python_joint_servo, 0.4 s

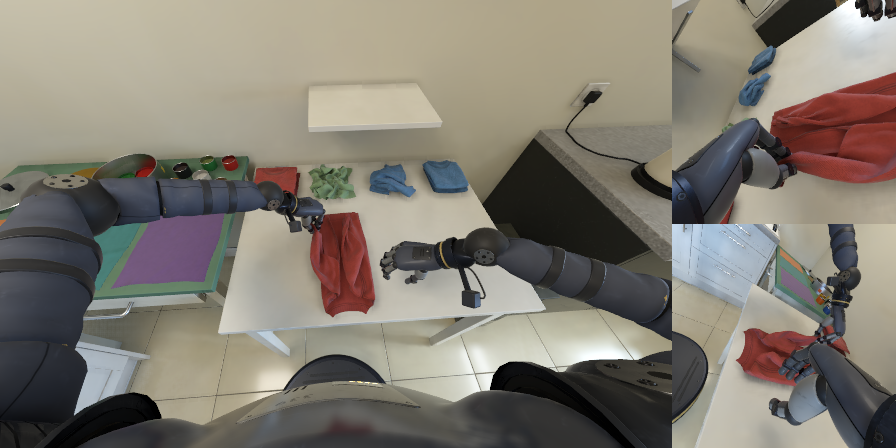R joints 24 72 -52 129 77 -41 -25, 352 -183 113, 3 8 -100, 34 93 9, 37, tips 15 21 124, 21 73 125, 4 73 125, -13 74 122, -27 76 110. L joints 83 28 -114 86 84 -25 1, 554 35 73, 0 0 -100, -49 87 0, 2, tips 18 -35 125, 22 -53 126, 4 -51 125, -13 -47 122, -27 -49 109. Torso joints 739. Base. Camera 124 -5 662, 60 -4 -80, -7 -100 0
right.servo_j([0.420, 1.264, -0.914, 2.258, 1.346, -0.716, -0.445])
right.gripper.move(0.037)
right.move_thumb(0.015, 0.021, 0.124)
right.move_index(0.021, 0.073, 0.125)
right.move_middle(0.004, 0.073, 0.125)
right.move_ring(-0.013, 0.074, 0.122)
right.move_little(-0.027, 0.076, 0.110)
left.servo_j([1.445, 0.488, -1.990, 1.509, 1.467, -0.444, 0.013])
left.gripper.move(0.002)
left.move_thumb(0.018, -0.035, 0.125)
left.move_index(0.022, -0.053, 0.126)
left.move_middle(0.004, -0.051, 0.125)
left.move_ring(-0.013, -0.047, 0.122)
left.move_little(-0.027, -0.049, 0.109)
torso.move(0.739)
base.move(0.000, 0.000, 0.000)

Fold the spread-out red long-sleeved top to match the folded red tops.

right.servo_j([0.421, 1.265, -0.913, 2.258, 1.347, -0.716, -0.445])
right.move_thumb(0.015, 0.021, 0.125)
left.servo_j([1.350, 0.389, -1.855, 1.317, 1.773, -0.567, -0.499])
left.gripper.move(0.000)
left.move_thumb(0.020, -0.077, 0.104)
left.move_index(0.018, -0.028, 0.115)
left.move_middle(0.005, -0.042, 0.121)
left.move_little(-0.027, -0.050, 0.109)
